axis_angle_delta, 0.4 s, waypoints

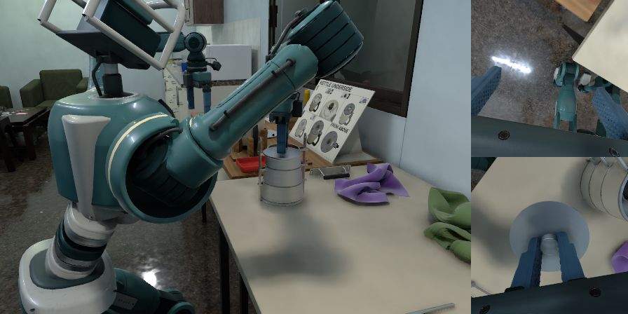R 391 -99 201, 0 -1 -100, 74 67 -1, 20. L 366 312 234, 0 0 -100, 0 -100 0, 110. Base. Camera -135 -745 455, 49 81 -32, 85 -52 -1

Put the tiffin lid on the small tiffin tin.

right position: 2.9 1.8 4.4; rotation: 0.01 -0.02 -1.00 13.8; gripper: 0.0
left position: 0.0 0.0 0.0
base: 0.0 0.0 0.0
